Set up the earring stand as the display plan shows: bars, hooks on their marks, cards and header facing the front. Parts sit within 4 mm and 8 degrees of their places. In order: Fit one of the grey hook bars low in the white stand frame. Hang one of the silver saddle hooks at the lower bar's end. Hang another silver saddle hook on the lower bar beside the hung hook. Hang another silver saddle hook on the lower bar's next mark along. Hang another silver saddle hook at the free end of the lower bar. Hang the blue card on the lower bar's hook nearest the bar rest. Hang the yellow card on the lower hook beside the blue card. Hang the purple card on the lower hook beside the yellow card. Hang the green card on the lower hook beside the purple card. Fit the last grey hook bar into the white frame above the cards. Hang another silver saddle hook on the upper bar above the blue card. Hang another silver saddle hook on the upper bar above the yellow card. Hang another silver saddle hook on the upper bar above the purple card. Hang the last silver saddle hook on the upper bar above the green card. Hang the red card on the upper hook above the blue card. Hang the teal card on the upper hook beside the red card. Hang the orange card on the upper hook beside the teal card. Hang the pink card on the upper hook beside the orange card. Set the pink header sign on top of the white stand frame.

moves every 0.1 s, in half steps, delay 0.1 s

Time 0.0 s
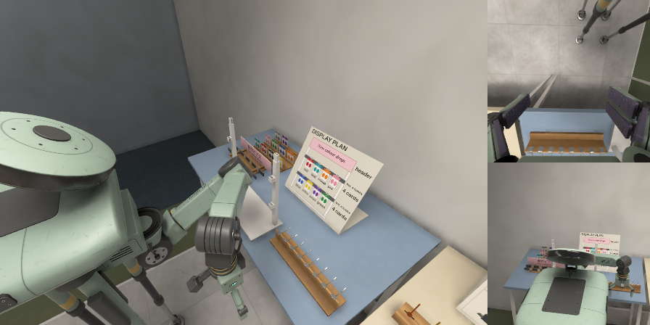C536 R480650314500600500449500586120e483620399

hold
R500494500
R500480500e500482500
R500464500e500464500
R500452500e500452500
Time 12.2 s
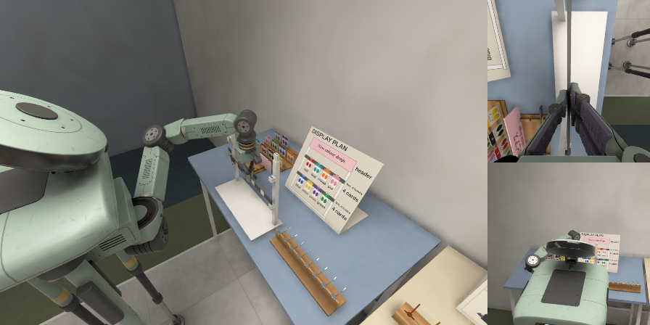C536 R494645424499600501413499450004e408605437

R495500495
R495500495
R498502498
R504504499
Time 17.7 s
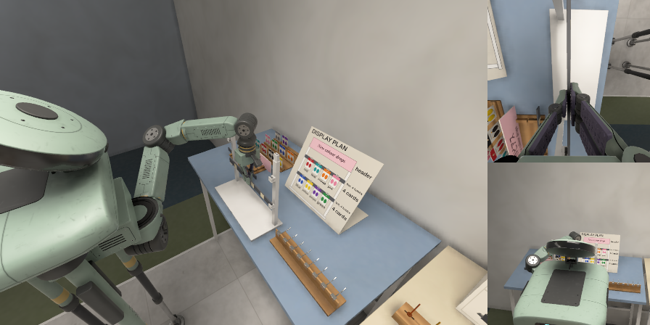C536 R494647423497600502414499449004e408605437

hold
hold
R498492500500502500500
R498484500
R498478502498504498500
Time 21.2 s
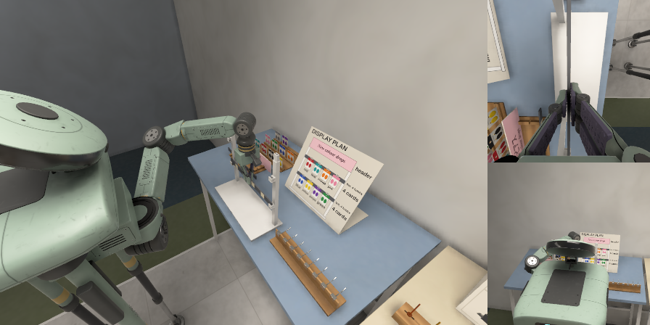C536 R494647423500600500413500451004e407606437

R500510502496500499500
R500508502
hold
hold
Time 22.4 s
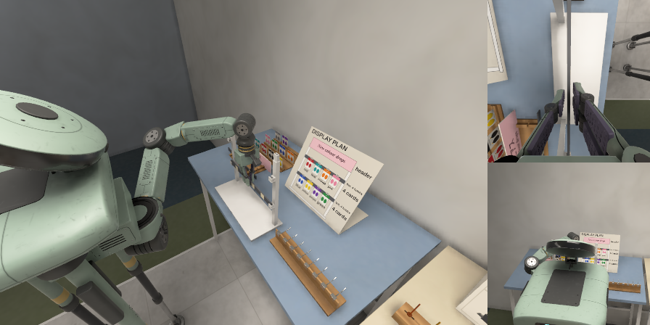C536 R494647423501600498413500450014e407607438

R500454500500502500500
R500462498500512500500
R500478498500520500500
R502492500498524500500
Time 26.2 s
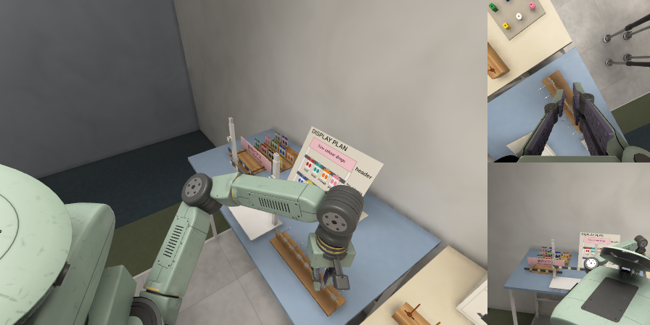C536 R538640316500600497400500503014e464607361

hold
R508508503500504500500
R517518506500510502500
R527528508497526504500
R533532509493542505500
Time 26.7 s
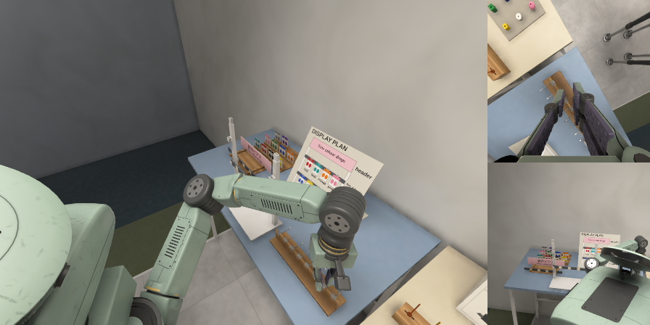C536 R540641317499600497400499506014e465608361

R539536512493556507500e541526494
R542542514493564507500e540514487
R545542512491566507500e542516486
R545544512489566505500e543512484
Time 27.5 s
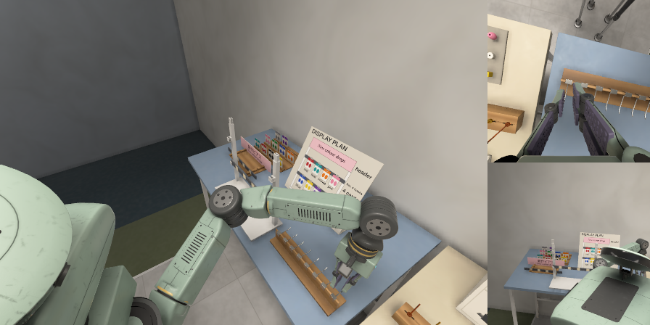C536 R557658322483598490440498580014e484616355

R512534504496518499500
R504528501
R500518500
hold
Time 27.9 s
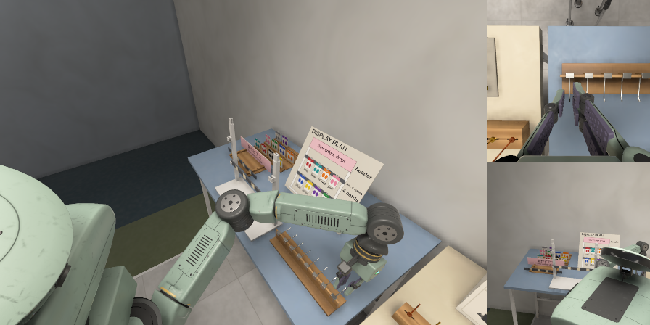C536 R559664322482598489450500587014e485619355

hold
hold
hold
R500506502
R499516504502496500500
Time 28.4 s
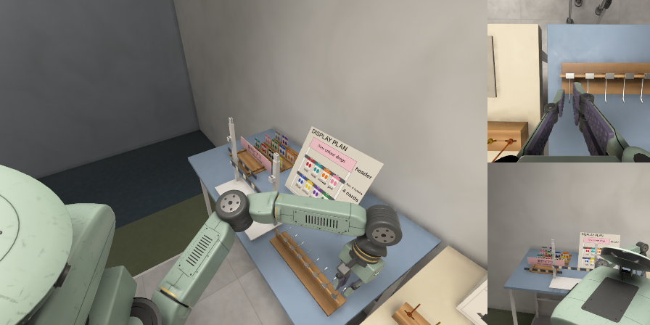C536 R559665322482598489450500587014e485619355

R499530504
R500538502
R500534500
R498524500
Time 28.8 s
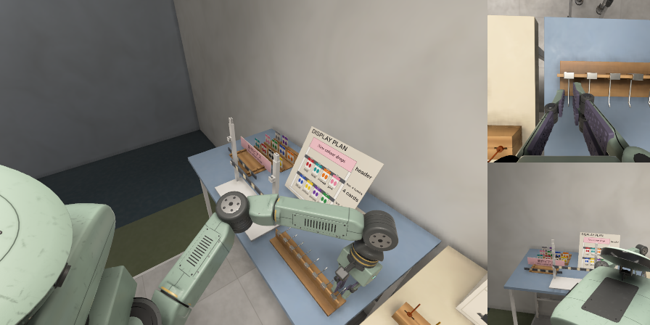C536 R559672323482598490449500586014e485623357

R498512500500498500500
hold
hold
R502500500500500500486
hold
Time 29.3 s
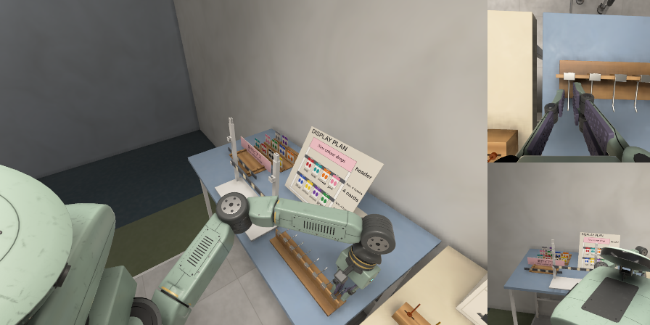C536 R559674323482598490448500585014e484623357

R500500500
hold
hold
hold
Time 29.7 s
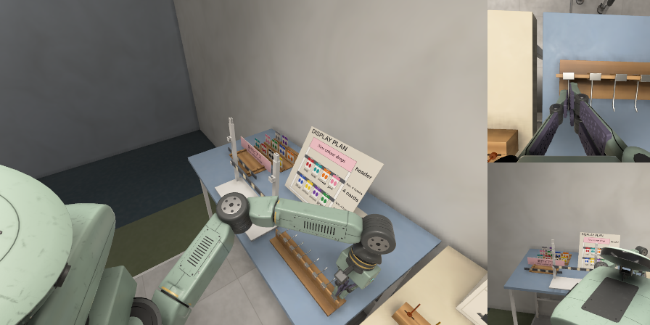C536 R559674323482598490448500585001e484623357

hold
hold
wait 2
R500486500
R500472500
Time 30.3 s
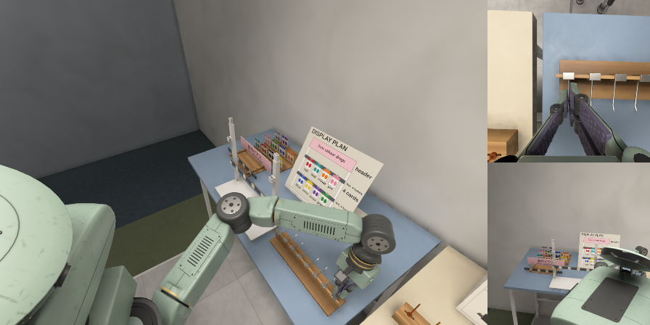C536 R559673323482598490448500585001e484623357

R500458500
R498454502
R490456513500492498500
R476462527503478496500
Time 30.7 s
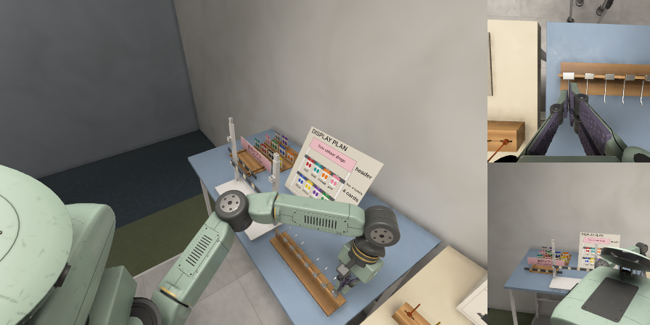C536 R559664324483598490446500584001e484619356

R454468552505458495500
R436470568507444493500
R424472580507436491500e380466538
R418470581507432491500
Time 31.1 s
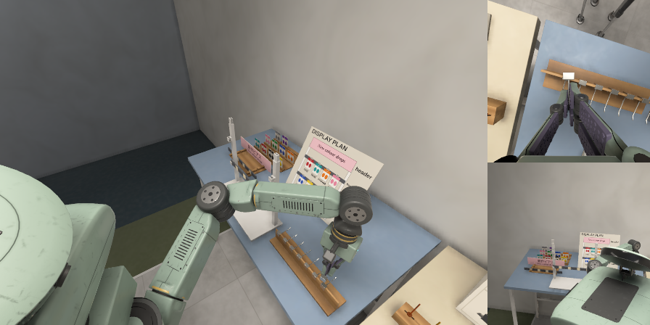C536 R547658336492599490420500560001e465613363

R416468577505430491500
R415468571505432493500
R413464571505432495500
R412460568503434494500e393496499
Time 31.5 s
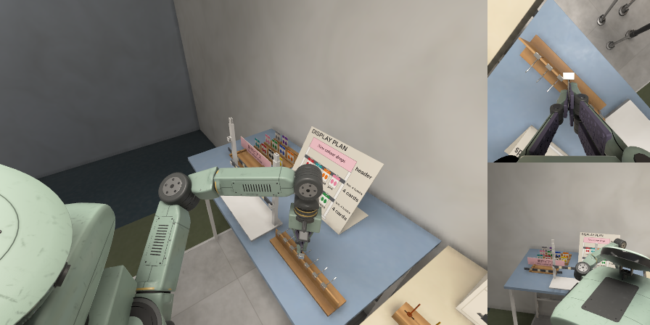C536 R531652350502600492402504521001e445609366

R412458566503432494500e398506496
R414460569503432494500e401496486
R419462573501432494500e408488479
R422464582499430494500e421508485
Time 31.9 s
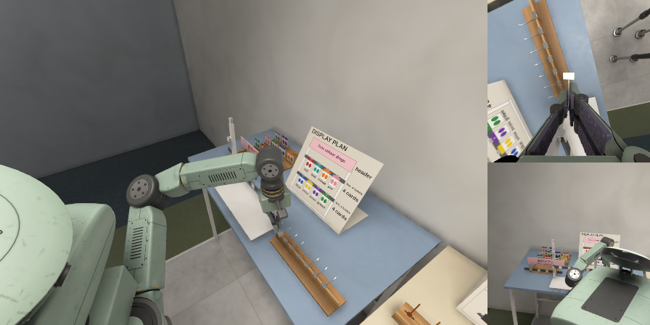C536 R512643366511599498406510468001e418607363

R429474591499428494500e437516489
R440482597497430493500
R445486603497428495500
R451492606495430495500
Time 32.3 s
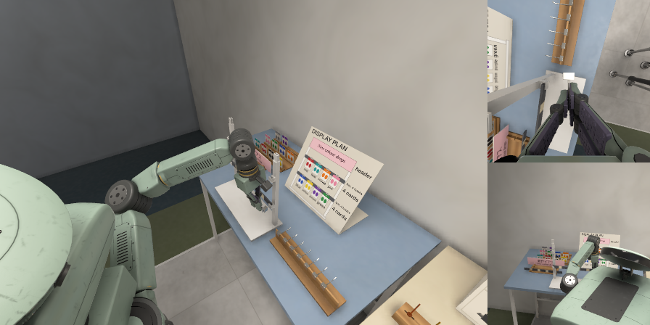C536 R498638385515599502434512426001e407609360

R456498611495430495500
R458500609495432493500
R456500609495432495500
R452502608495432495500
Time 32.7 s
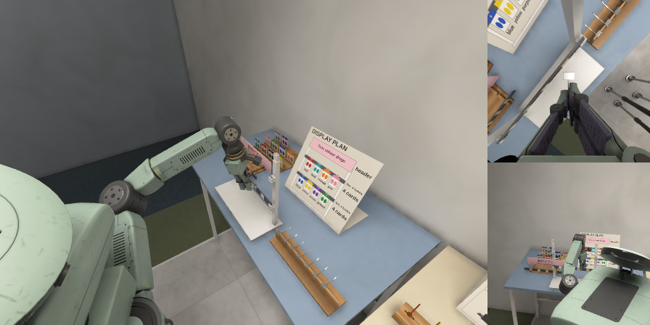C536 R489638407517598505478509403001e406608360

R450502608495430495500
R447504606495432495500
R447504602492434497500
R451506592494438497500
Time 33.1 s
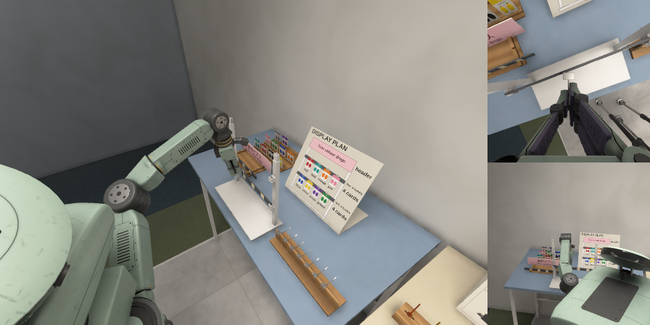C536 R479638427517598507520504402001e408608361

R463510574496452499500
R477514549498468500500
R496520526500486500500
R505524511
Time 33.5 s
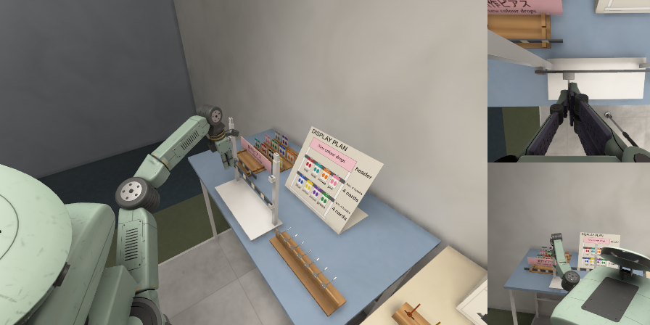C536 R472641440516598509550500413001e415609363

R508518503
hold
hold
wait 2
R500502500502500500500
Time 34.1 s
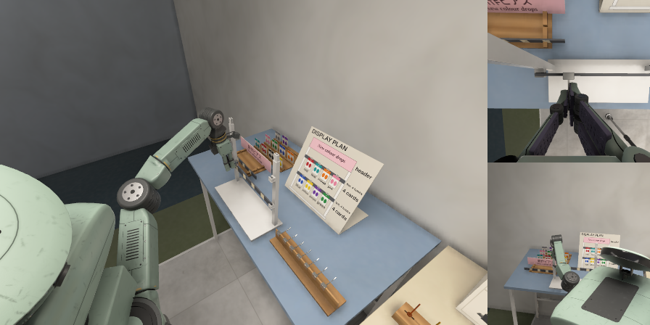C536 R473644441516598509550500413001e415610364

R500508502504500501500
R500510502504500503500
R500510502
R500508500502500500500
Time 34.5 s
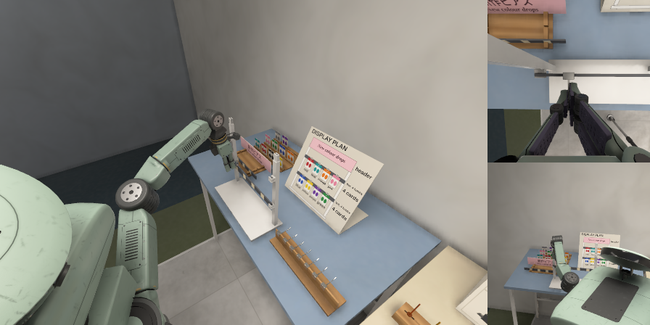C536 R473645441515598511550502413001e414611363

R502508500
R502508502
R502508502
R500508500
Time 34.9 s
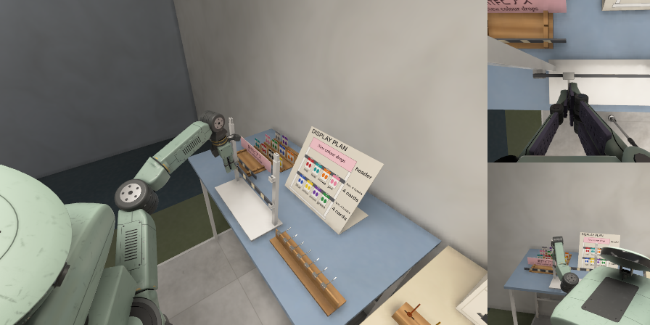C536 R473647441515598512550503413001e413612364

R500510500
R500510500
R500512500
R498510500
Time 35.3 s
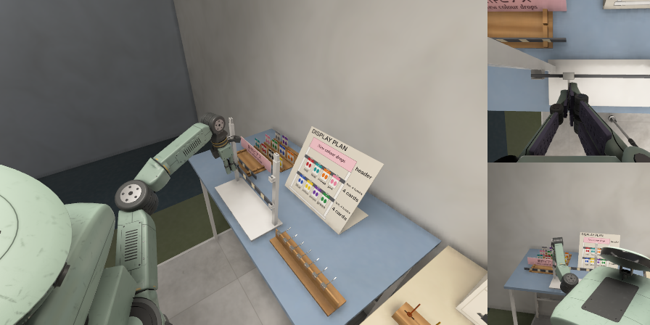C536 R473649441515598512550503413001e412613364

R498512500
R498508500
hold
R500502498
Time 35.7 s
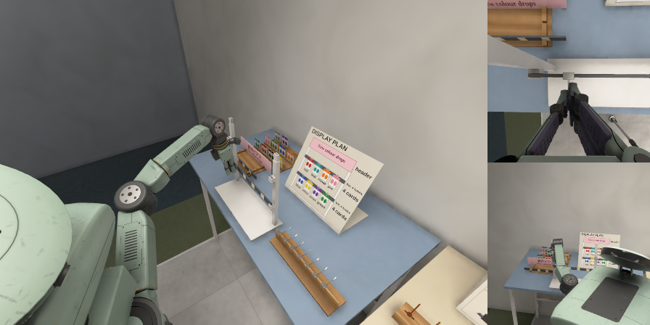C536 R473651441515598512550503413001e412613364

R500500498
hold
hold
hold
R500500500500500500510
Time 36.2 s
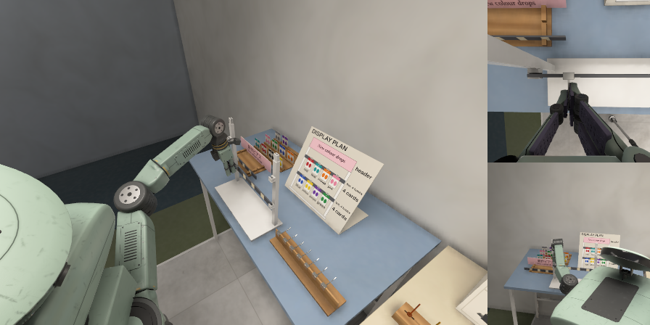C536 R473651441515598512550503413001e411613364

R500500500500500500508
hold
hold
hold
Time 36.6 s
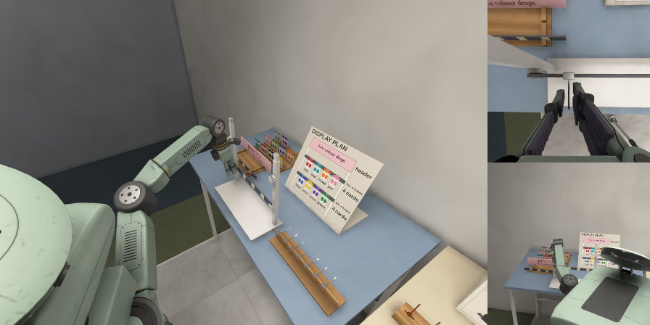C536 R473651441515598512550503413014e411613364

R498488500
R496474497
R493456495
R491448493
R495454489500504502500
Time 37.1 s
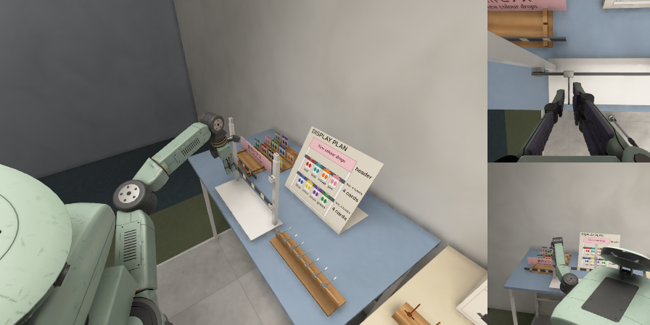C536 R472644440515598512550503413014e412610363

R503470480500510502500
R516484460499526504500
R525494437501542508500e481500493
R536498414503558510500
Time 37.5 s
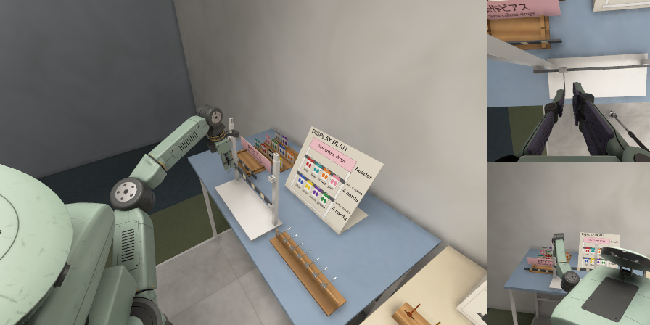C536 R473639434514598510538504408014e411608361

R544502401503568510500
R545502393501574510500
R545500393499574510500
R545498393499574508500
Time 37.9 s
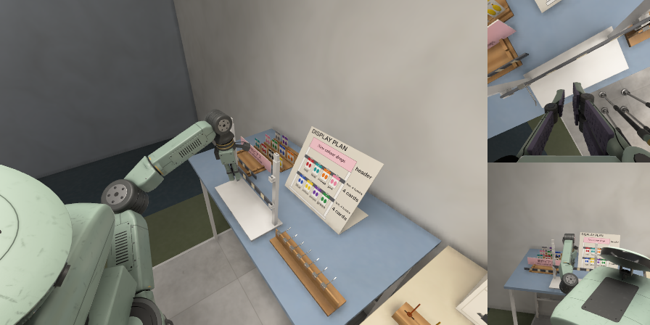C536 R482639414511599507491508401014e407608360

R545496393499574508500
R545494395499572508500
R549494396499574508500
R553498398499574506500
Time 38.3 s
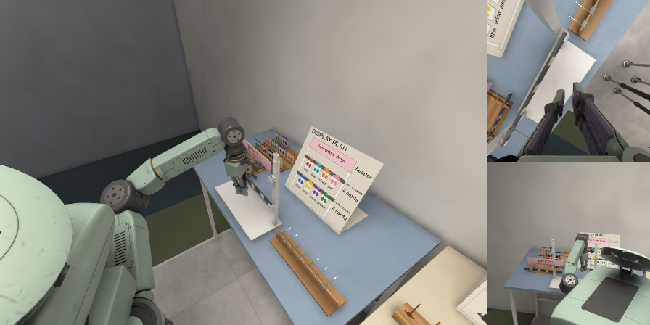C536 R490638395508600503448507415014e407608360

R557504399497576506500
R562512406497576508500
R569520411495574507500
R574528418495574507500
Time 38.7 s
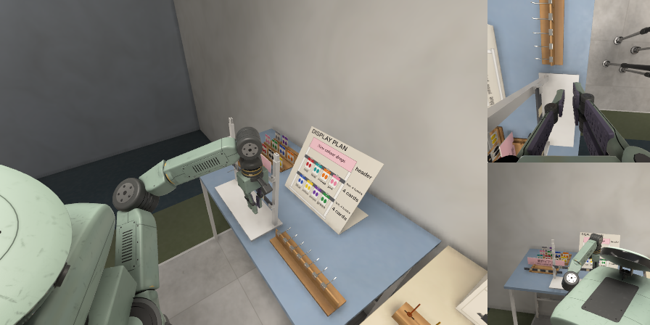C536 R503639373502600499409502458014e419610364

R578534422493572507500
R581538427493570507500e591512513
R582538431491568505500e592506505
R582536435491568505500e595512501
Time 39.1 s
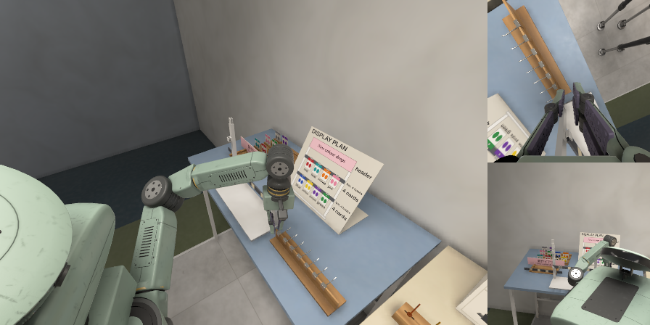C536 R519646357496600495400496509014e439612367

R584536435489568505500e598500492
R588534434490568503500e603500484
R588530434490568503500e606512481
R588532436490566503500e608524477
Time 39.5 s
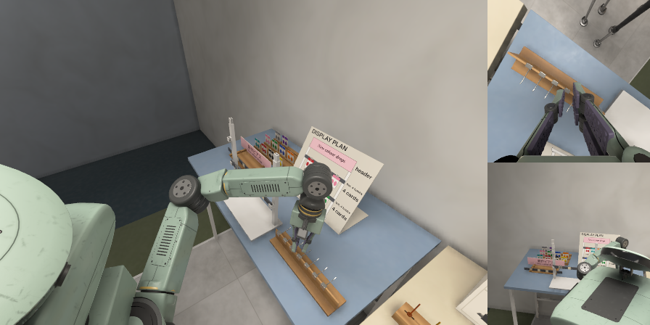C536 R535652346490599492413495549014e454612366

R586534437488564502500e602508466
R570536447490552501500e577504468
R549534465494536499500
R525534483496518499500
